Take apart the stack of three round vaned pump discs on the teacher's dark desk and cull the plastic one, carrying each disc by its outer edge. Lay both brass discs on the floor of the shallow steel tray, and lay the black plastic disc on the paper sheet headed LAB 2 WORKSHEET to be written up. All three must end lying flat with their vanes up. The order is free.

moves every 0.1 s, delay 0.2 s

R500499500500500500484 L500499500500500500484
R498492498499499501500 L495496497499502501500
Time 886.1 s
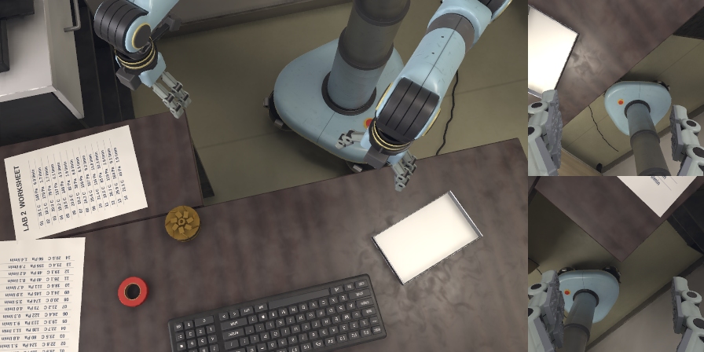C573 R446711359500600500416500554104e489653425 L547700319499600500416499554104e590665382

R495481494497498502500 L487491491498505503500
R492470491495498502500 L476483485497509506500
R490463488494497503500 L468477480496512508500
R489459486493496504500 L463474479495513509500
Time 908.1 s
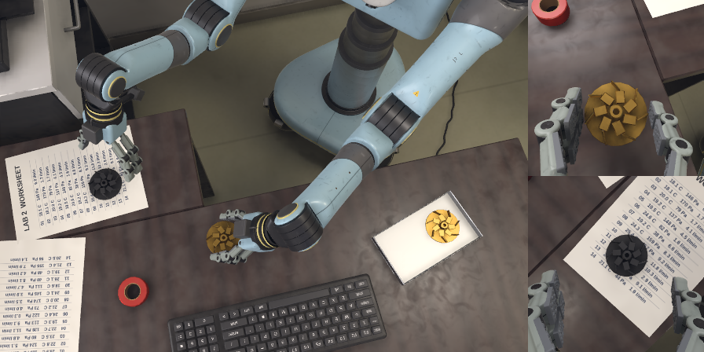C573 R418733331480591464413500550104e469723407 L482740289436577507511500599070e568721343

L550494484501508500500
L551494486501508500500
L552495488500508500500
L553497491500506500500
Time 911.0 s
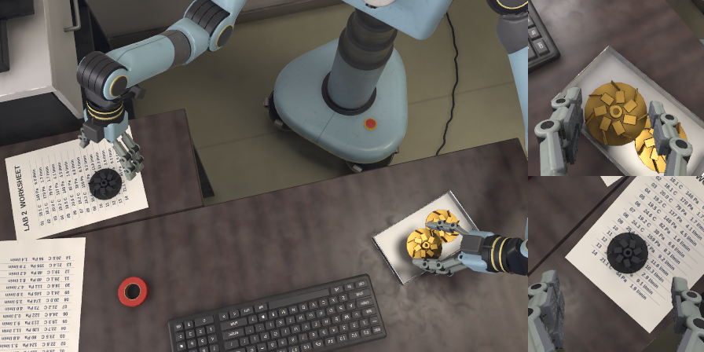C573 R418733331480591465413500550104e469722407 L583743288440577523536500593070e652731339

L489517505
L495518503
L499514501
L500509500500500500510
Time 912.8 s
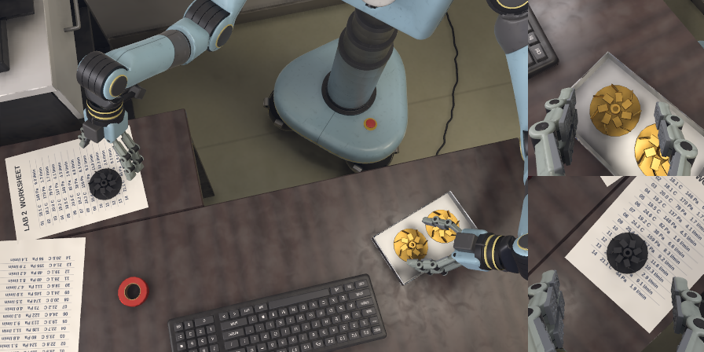C573 R418733331480591465413500550104e469722407 L582739288440577523535500594080e652729337

L512485496
L506493498
hold
hold
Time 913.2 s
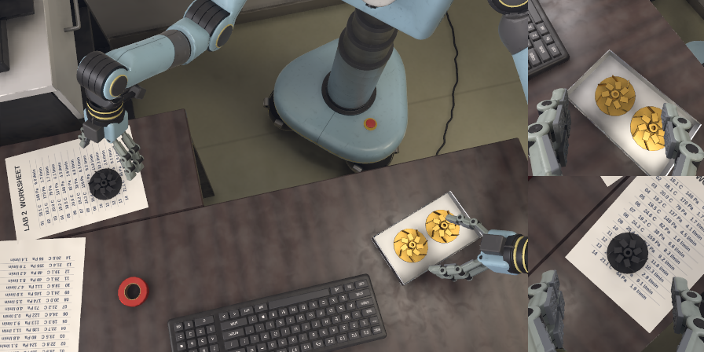C573 R418733331480591465413500550104e469722407 L589731286440577523535500594103e655724335

hold
hold
hold
hold
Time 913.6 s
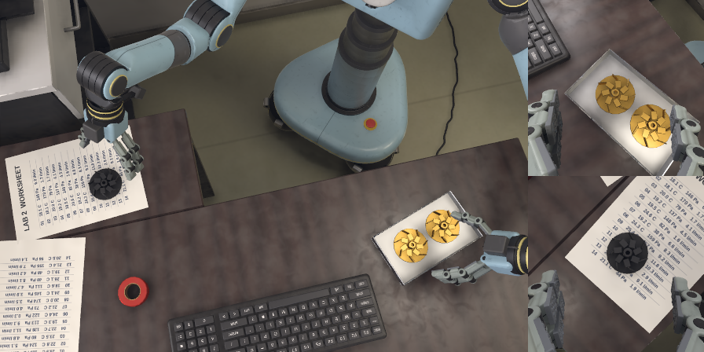C573 R418733331480591465413500550104e469722407 L589731286440577523536500593104e655724335

hold
hold
hold
hold
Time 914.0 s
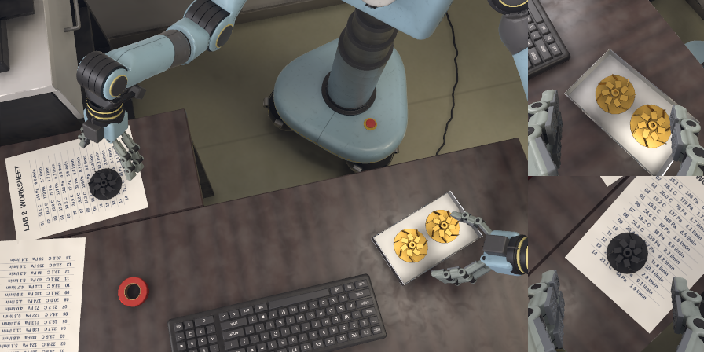C573 R418733331480591465413500550104e469722407 L589731286440577523536500593104e655724335

done
